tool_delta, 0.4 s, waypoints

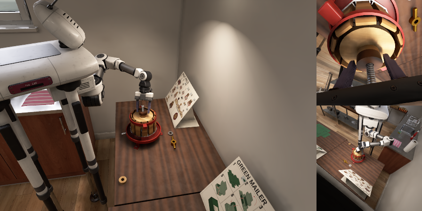R -86 732 1000, -7 91 -41, 98 -1 -18, 63. Base. Camera 1730, 1 57 82, 100 -2 0

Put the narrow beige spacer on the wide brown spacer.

R500500488500500500505 B500500500
